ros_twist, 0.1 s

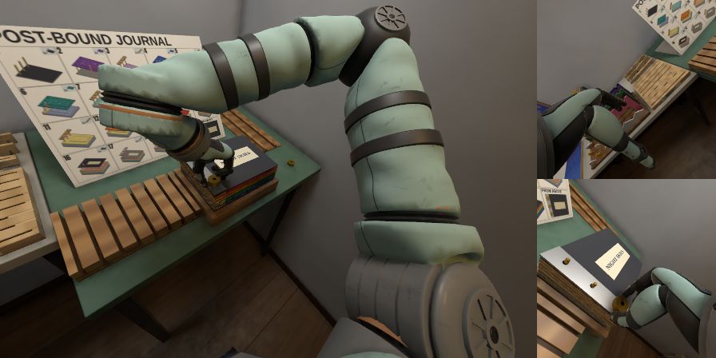R 459 -217 118, 0 0 -100, -4 -100 0, 16, tips 13 20 104, 12 60 106, 6 36 62. L 431 271 233, 0 0 -100, -100 0 0, 81, tips 13 10 103, 18 -89 104, 3 -90 105. Base. Head -44 32. Camera 223 -61 413, 41 -60 -69, -66 -72 22

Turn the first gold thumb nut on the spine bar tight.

right_twist: {linear: {x: 0.003, y: 0.001, z: -0.011}, angular: {x: -0.01, y: 0.01, z: 1.84}}
right_gripper: {position: 0.016}
right_thumb: {thumb_x: 0.000, thumb_y: 0.000, thumb_z: 0.000}
right_index: {index_x: 0.000, index_y: 0.000, index_z: 0.000}
right_middle: {middle_x: 0.000, middle_y: 0.000, middle_z: 0.000}
left_twist: {linear: {x: 0.000, y: 0.000, z: 0.000}, angular: {x: 0.00, y: 0.00, z: 0.00}}
left_gripper: {position: 0.081}
left_thumb: {thumb_x: 0.000, thumb_y: 0.000, thumb_z: 0.000}
left_index: {index_x: 0.000, index_y: 0.000, index_z: 0.000}
left_middle: {middle_x: 0.000, middle_y: 0.000, middle_z: 0.000}
cmd_vel: {linear: {x: 0.000, y: 0.000}, angular: {z: 0.00}}
head: {pan: 0.00, tilt: 0.00}
